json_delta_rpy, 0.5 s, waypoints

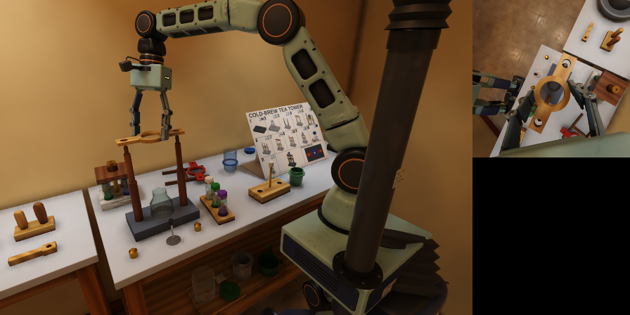R 462 344 1049, -16 21 -97, 77 64 1, 80. Base. Camera -260 537 1278, 76 -51 -40, -56 -83 -1

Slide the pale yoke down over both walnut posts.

{"arm": {"position": {"x": 0.4, "y": -0.4, "z": -60.2}, "rotation": {"roll": 0.0, "pitch": -0.2, "yaw": 0.0}, "grip": 0.49}, "base": {"forward": 0.0, "left": 0.1, "turn_left": 0.0}}
